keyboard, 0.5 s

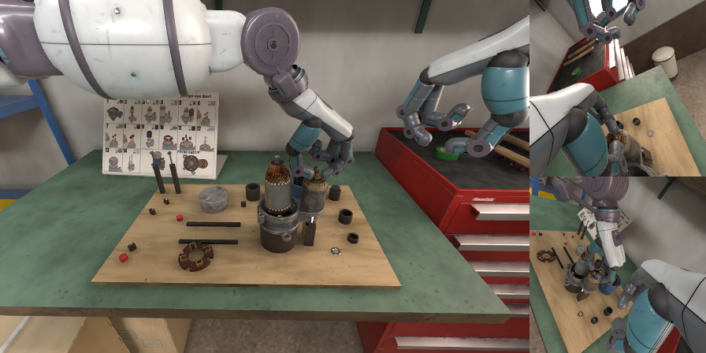R 248 139 308, 0 100 0, -52 0 86, 7, tips 24 39 134, 26 78 136, 9 54 93. L 100 239 394, -8 100 0, -96 -8 -25, 4, tips 23 -40 133, 27 -75 135, 8 -54 81. Base. Camera 435, 0 52 86, 100 0 0

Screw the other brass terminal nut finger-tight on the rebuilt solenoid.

L> a1 r1 i1 q17 x1 middle 0 1 9
